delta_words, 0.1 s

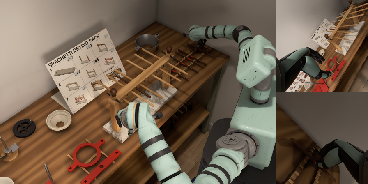R 407 1200 1576, 7 99 8, 67 -10 74, 17, tips 13 24 105, 18 54 105, 4 54 106. L -37 863 659, 0 100 0, 56 0 -83, 35, tips 12 -16 105, 18 -63 105, 4 -63 105. Base. Camera 1250, 0 72 70, 100 -1 0

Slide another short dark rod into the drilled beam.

R left 1 down 1 close 1t500500500i500500500m500500500 L right 0 tipaway 0 close 1t500501500i500499500m499500501 B500500500
